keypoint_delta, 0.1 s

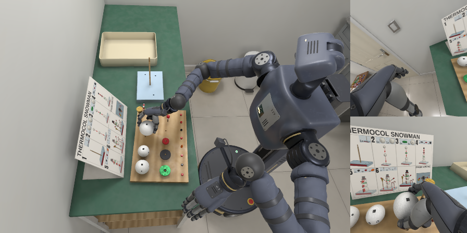R -69 978 562, -23 88 -42, -88 0 48, 69, tips 15 2 124, 24 86 125, 6 87 125, -10 41 57, -21 41 51. L 138 741 169, 0 100 0, 88 0 48, 96, tips 15 12 123, 21 -106 124, 4 -106 125, -13 -107 122, -28 -104 102. Base. Camera 1090, 6 84 54, 100 -7 0

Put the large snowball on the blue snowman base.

R516452513489500506514500492t500514500i499493500m500493499r499501499l500500500 L500500500
